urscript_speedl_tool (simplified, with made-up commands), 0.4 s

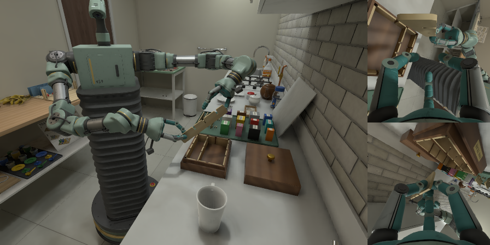R 3 378 653, 94 32 12, -13 -2 99, 0, tips 0 -10 146, 6 4 145, -4 4 145. L 108 291 732, -65 67 -36, -42 -71 -56, 48, tips 0 31 146, 27 -16 146, -29 -17 146. Base. Camera 533, 1 44 90, 100 -1 0

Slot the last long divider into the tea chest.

right: speedl(in_tool([0.001, 0.000, -0.027, 0.01, 0.55, -0.01]), a=5)
right: rq_move(186)
right: set_thumb([0.000, 0.000, 0.000])
right: set_index([0.000, 0.000, 0.000])
right: set_middle([0.000, 0.000, 0.000])
left: speedl(in_tool([0.018, 0.021, 0.021, 0.23, 0.19, -0.46]), a=5)
left: rq_move(206)
left: set_thumb([0.000, -0.010, -0.002])
left: set_index([-0.008, 0.007, -0.001])
left: set_middle([0.009, 0.005, -0.002])
set_base([0.000, 0.000, 0.000])
